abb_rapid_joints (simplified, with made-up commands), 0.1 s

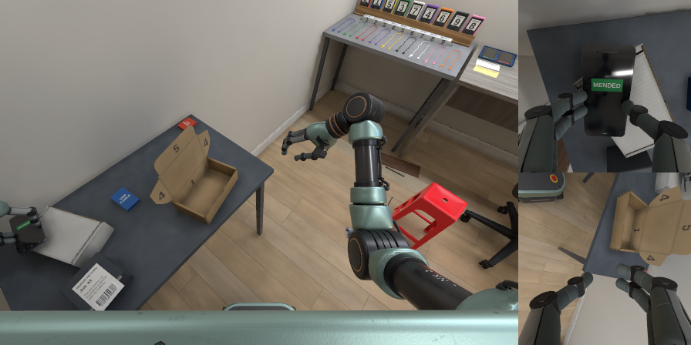R joints 28 1 92 39 -107 -63, 567 -102 995, 12 59 -80, 16 78 61, 32, tips 0 -25 145, 12 24 146, -12 23 147. L joints -4 69 64 73 -78 106, 361 689 893, 0 -1 -100, 65 -76 0, 49, tips 0 34 145, 12 -33 147, -12 -32 147. Torso joints 772. Base. Head 0 55. Camera 126 2 1523, 57 0 -82, 0 -100 0
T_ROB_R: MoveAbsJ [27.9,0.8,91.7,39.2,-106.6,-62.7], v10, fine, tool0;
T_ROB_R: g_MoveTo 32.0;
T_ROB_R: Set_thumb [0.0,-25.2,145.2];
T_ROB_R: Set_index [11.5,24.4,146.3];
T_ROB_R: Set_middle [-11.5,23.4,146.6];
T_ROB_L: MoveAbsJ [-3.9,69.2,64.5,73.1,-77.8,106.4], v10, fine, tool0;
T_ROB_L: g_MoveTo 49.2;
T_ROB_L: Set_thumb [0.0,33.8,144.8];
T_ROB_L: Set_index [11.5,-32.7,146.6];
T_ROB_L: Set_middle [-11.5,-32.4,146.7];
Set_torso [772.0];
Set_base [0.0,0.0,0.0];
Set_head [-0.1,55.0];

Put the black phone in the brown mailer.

T_ROB_R: MoveAbsJ [27.9,0.9,91.6,39.3,-106.6,-62.7], v10, fine, tool0;
T_ROB_R: Set_thumb [0.0,-25.3,145.2];
T_ROB_R: Set_index [11.5,24.5,146.3];
T_ROB_R: Set_middle [-11.5,23.7,146.7];
T_ROB_L: MoveAbsJ [-5.4,72.0,72.0,74.7,-79.6,109.4], v300, fine, tool0;
T_ROB_L: g_MoveTo 34.4;
T_ROB_L: Set_thumb [0.0,5.8,135.9];
T_ROB_L: Set_index [11.5,-10.7,140.7];
T_ROB_L: Set_middle [-11.5,-8.4,139.7];
Set_base [0.1,0.0,0.0];
Set_head [0.0,55.0];
